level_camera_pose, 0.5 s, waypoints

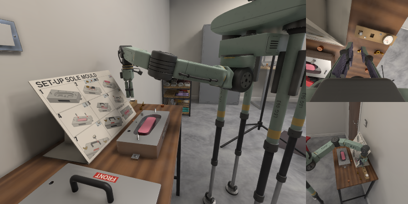R -147 195 819, 1 100 0, 1 0 100, 22. Base. Camera 1109, -1 29 96, 100 4 0
R463549455501600500501500600022 B500500500

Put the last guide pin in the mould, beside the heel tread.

R455555458500600500524500597022
